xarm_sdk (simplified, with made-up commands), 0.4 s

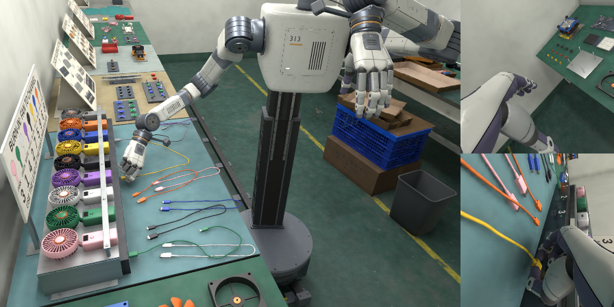R 259 -623 17, 21 -58 -79, 96 27 6, 4, tips 19 33 107, 18 59 108, 6 45 63, -10 43 56, -22 42 51. L 608 -14 497, 0 0 -100, -100 0 0, 96, tips 15 12 123, 21 -106 124, 4 -106 125, -13 -107 122, -28 -104 102. Base. Camera 1285 -321 791, -84 6 -54, 4 100 5
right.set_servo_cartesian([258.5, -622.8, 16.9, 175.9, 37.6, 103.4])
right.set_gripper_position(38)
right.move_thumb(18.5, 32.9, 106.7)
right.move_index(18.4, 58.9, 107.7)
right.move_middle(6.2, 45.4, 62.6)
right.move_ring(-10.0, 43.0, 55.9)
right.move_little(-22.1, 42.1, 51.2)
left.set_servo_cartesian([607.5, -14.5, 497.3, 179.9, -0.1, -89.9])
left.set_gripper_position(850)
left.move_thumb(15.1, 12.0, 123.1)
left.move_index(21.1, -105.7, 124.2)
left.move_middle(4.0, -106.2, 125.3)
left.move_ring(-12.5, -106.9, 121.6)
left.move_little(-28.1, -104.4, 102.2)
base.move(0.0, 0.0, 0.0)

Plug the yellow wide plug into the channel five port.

right.set_servo_cartesian([258.6, -628.3, 17.0, 175.9, 37.6, 102.9])
right.set_gripper_position(0)
right.move_thumb(21.0, 53.0, 94.3)
right.move_index(23.4, 38.9, 93.9)
right.move_middle(6.3, 45.5, 62.6)
right.move_ring(-10.1, 43.2, 55.7)
right.move_little(-21.5, 41.7, 51.2)
left.set_servo_cartesian([606.9, -15.5, 497.4, 179.9, 0.0, -89.9])
base.move(-0.1, 0.0, 0.0)
